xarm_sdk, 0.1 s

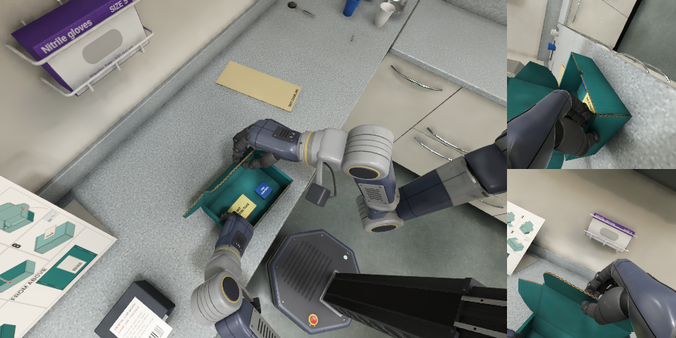R 496 47 264, 38 28 -88, 92 1 40, 6, tips 16 36 125, 21 56 126, 4 57 126, -12 57 121, -27 59 109. L 451 157 58, 47 -4 -88, 8 100 0, 3, tips 13 -36 124, 21 -54 125, 3 -55 125, -13 -55 121, -28 -52 109. Base. Camera 375 218 694, 19 -36 -91, -80 -59 6
right.set_servo_cartesian([496.2, 47.0, 264.0, 155.5, -14.7, 97.5])
right.set_gripper_position(54)
right.move_thumb(15.5, 35.7, 124.7)
right.move_index(21.0, 56.4, 125.6)
right.move_middle(4.3, 57.1, 125.5)
right.move_ring(-12.0, 57.1, 121.4)
right.move_little(-27.3, 59.4, 109.0)
left.set_servo_cartesian([450.6, 156.8, 57.9, 179.9, 28.1, 175.4])
left.set_gripper_position(28)
left.move_thumb(13.4, -36.3, 124.1)
left.move_index(21.2, -54.3, 124.6)
left.move_middle(3.2, -54.7, 124.9)
left.move_ring(-12.8, -54.9, 120.8)
left.move_little(-27.6, -52.2, 109.4)
base.move(0.0, 0.0, 0.0)

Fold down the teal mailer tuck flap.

right.set_servo_cartesian([496.1, 47.0, 263.9, 155.5, -14.7, 97.5])
right.set_gripper_position(0)
right.move_thumb(14.5, 40.7, 124.7)
right.move_index(21.0, 51.7, 125.6)
right.move_middle(4.3, 51.6, 125.6)
right.move_ring(-12.0, 53.1, 121.3)
right.move_little(-27.3, 55.4, 109.0)
left.set_servo_cartesian([450.6, 156.9, 58.2, 179.9, 28.1, 175.4])
left.set_gripper_position(0)
left.move_thumb(17.7, -77.3, 101.1)
left.move_index(19.1, -30.8, 112.3)
left.move_middle(4.6, -40.8, 117.9)
left.move_ring(-11.8, -48.4, 117.7)
left.move_little(-27.6, -52.1, 109.4)
base.move(0.0, 0.1, 0.0)
